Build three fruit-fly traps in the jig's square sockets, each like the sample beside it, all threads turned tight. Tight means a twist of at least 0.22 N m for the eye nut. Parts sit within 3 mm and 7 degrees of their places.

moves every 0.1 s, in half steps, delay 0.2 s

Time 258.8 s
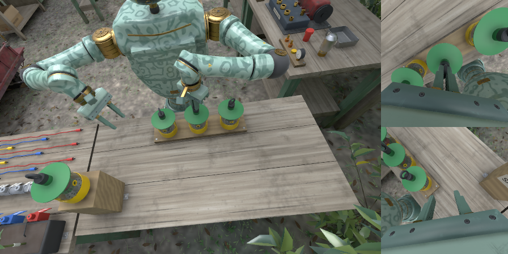C560 R415634337543588481459501409046e329605380 L487646358500600500428500570007e556608367

L498500502502612502500e500508500
L500500502502612502500
L500500504502612502500
L498500504500612502500
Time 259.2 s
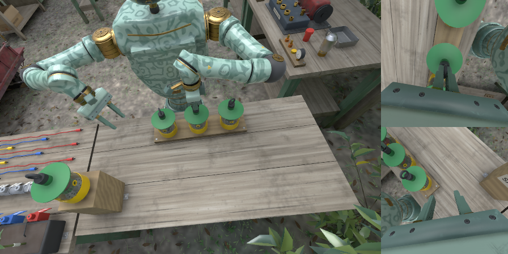C560 R415634337543588481459501409046e329605380 L487646358501600500502500600007e555612367

L498500504502604502540
L498500504502570502540
L500500502502532502527
hold
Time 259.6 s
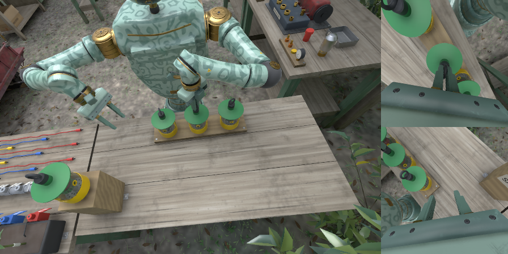C560 R415634337543588481459501409046e329605380 L487646358500600499573500568021e553618367

hold
hold
L500498500500454498500
L500498500500408498500e510472501
